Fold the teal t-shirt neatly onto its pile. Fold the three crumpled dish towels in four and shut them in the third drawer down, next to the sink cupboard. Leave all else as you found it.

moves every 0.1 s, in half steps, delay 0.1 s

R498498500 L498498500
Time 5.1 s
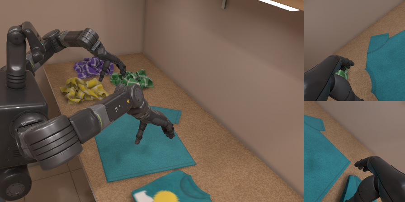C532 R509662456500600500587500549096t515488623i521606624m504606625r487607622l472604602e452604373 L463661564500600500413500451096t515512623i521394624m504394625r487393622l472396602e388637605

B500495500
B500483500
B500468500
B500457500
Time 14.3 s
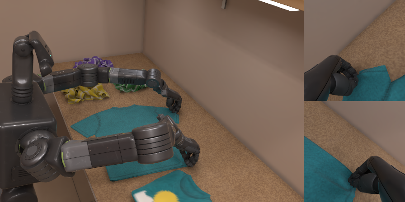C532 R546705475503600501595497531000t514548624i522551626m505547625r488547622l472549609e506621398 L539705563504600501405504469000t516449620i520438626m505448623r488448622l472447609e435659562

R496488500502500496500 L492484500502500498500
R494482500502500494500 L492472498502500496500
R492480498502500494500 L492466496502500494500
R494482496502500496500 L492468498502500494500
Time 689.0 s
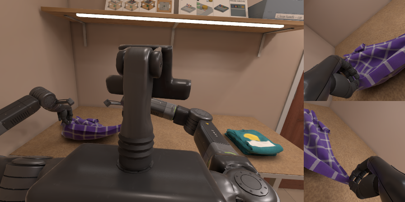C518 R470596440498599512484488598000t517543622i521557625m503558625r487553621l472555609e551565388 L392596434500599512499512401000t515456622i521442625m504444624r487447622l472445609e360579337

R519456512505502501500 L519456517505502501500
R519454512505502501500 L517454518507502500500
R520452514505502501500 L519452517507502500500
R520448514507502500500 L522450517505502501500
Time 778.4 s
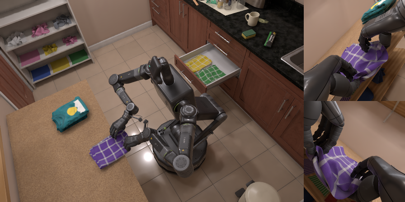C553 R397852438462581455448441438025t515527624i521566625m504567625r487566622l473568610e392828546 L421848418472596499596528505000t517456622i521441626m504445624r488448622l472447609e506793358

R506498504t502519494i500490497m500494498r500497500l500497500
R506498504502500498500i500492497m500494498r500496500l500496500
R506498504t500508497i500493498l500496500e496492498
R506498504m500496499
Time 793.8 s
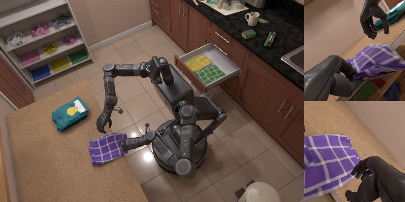C553 R380840446495600493440491421039t515520624i521574625m504573625r487575621l473577609e386801548 L416849415451587495586550509000t517456622i521441626m504445624r488449622l472447609e509804358

R469494448516498488500
R469496450514498488500m500499500e503482424
R471496452512498490500
R482496472t500501500
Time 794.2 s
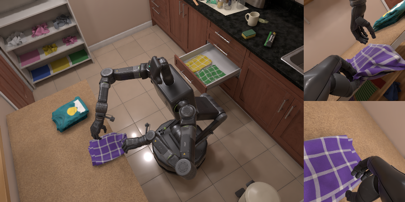C553 R373840435505600506441508419038t515520624i521573625m504574626r487574621l473576609e385797531 L416849415451587495586550509000t517456622i521441626m504445624r488449622l472447609e509804358

R496498494502500500500
R500498504
hold
R500498502
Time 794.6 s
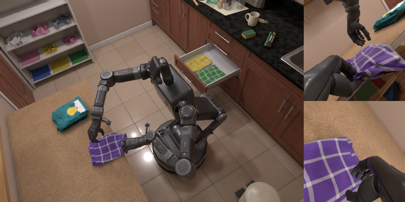C553 R371840431507599510442512419037t515521624i521573625m504573625r487574621l473576609e386796525 L416849415451587495586550509000t517456622i521441626m504445624r488449622l472447609e509804358

hold
R500504502
R500516502
R500526502
R500528502
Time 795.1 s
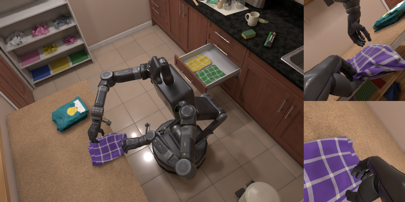C553 R371842431507599510442512419037t515521624i521573625m504573625r487574621l473576609e386797525 L416849415451587495586550509000t517456622i521441626m504445624r488449622l472447609e509804358

R502526502
R502526504
R500520500500498500500
R496508492500496500500
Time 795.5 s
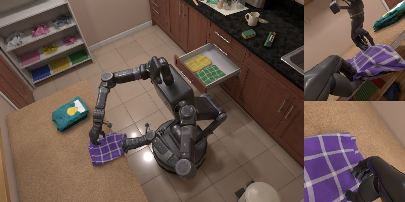C553 R371848431507599510442512420037t515521624i521573625m504573625r487574621l473576609e386800525 L416849415451587495586550509000t517456622i521441626m504445624r488449622l472447609e509804358

R494502488500496500500i500501500
R494500486500494500500
R496500486500494500500i500503500m500502501
R496500488500494500500
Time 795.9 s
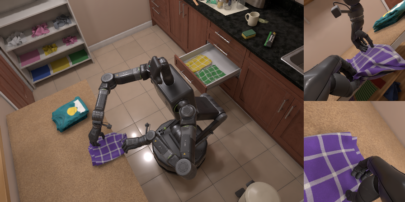C553 R370849428507599510445512418036t515521624i521571625m504572625r487574621l473576609e387801523 L416849415451587495586550509000t517456622i521441626m504445624r488449622l472447609e509804358

R496500488500494500500m499503501
R498500488500494500500i500503501
R498500488500494500500m499504501
R498500488498494500500m500504501
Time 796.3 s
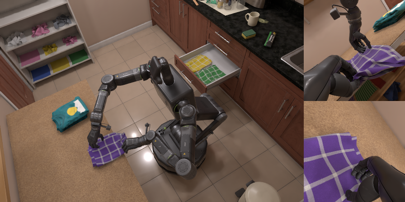C553 R369849426506599511448512415036t515521624i521573625m504571625r487574621l473576609e387801520 L416849415451587495586550509000t517456622i521441626m504445624r488449622l472447609e509804358

R498500490498494500500i501503500m500504501
R498500490500494500500
R500500490500494500500
R500500490500494498500
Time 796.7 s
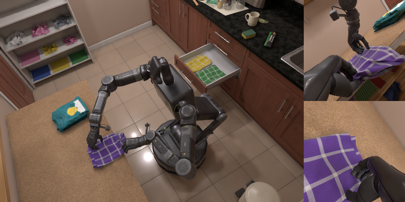C553 R368849423505599510452512413037t515521624i521573625m504573625r487574621l473576609e388802517 L416849415451587495586550509000t517456622i521441626m504445624r488449622l472447609e509804358

R502500494500494498500m501503501
R502500498
R502500500i500501501
Rm500503501
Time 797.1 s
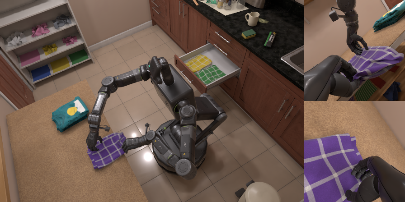C553 R367849421506599511455512411038t515521624i521574625m504573625r487574621l473576609e388802515 L416849415451587495586550509000t517456622i521441626m504445624r488449622l472447609e509804358

hold
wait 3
R502480502
R502462502500500500500t500499500i500502500m500503501r500501500e500476498
R504460504498500502500i500500499m499500500
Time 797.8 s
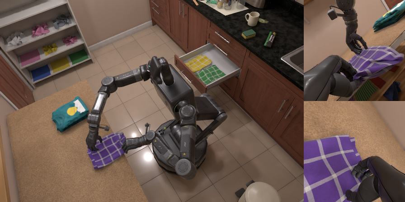C553 R367847421506599510455512411039t515521624i521574626m504576626r487574621l473576609e388801515 L416849415451587495586550509000t517456622i521441626m504445624r488449622l472447609e509804358

R506470510494502504500t500498500i500501499m500500499r500502500l500502500
R508482524490506506500t500498500
R512484538486508508500t500497500i500502500m500501499r500503500l500503500
R521488558482508510500t500497500i500502500m500502500l500503500
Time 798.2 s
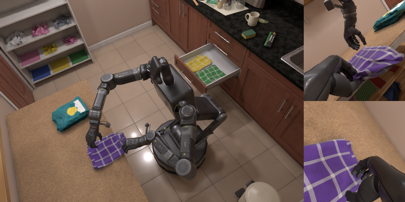C553 R369841424502600505452505412042t515519624i521576625m504576625r487576621l473578609e387798520 L416849415451587495586550509000t517456622i521441626m504445624r488449622l472447609e509804358

R529490572480508512500t500497500i500503500m500502500r500503500l500503500
R535494578480510512500t500496500i500503500m500503500r500503500l500503500
R537496574480510512500t500497500
R539500562478508512500t500495500i500505500m500505500r500505500l500505500e509518582
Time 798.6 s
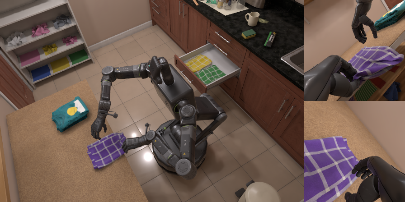C553 R375839439492599490446487417049t515515624i521579625m504579625r487579621l473581609e385801540 L416849415451587495586550509000t517456622i521441626m504445624r488449622l472447609e509804358

R539504550476508516500t500498500i500502500m500502500r500502500l500502500e513522570
R540510542476506518500t500494500i500507500m500507500r500506500l501503500
R536512538476506518500t500498500i500502500m500502500r500502500l500502500
R528516528478506516500t501493500i500506500m500507500r500507500l500506499
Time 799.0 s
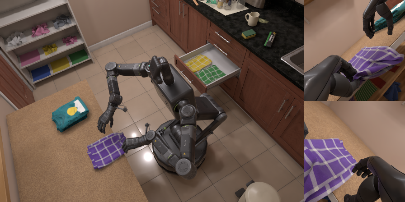C553 R382841449479594473445466424059t514510624i521584625m504584625r487585621l473586610e388806557 L416849415451587495586550509000t517456622i521441626m504445624r488449622l472447609e509804358

R518518518478506516500t501498500i500502500m500502500r500502500l499503500
R510522510480504516500t500493500i500507500m500506500r500507500l500504499
R506526504482504516500t500498500i500502500m500502500r501502500
R504532502482504514500t500494500i500506500m500506500r501506500l500505498
